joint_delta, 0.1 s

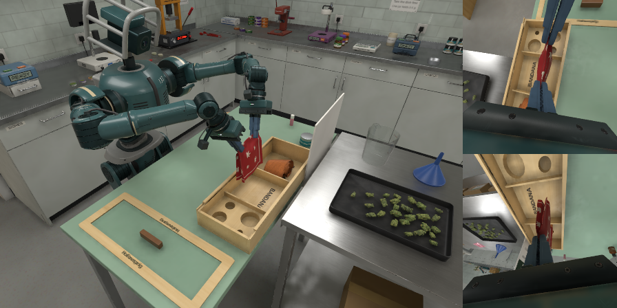R joints 108 28 -96 83 -71 63 -40, 561 -26 239, 26 46 -85, -96 0 -29, 2. L joints 103 35 -88 86 -76 70 -41, 558 75 237, 26 -45 -86, -96 -1 -28, 2. Torso joints 404. Base. Camera 964 -657 763, -46 66 -59, 82 57 0

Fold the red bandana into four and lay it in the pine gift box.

R500501500502500500501503 L501500500501499500502503 B502502500
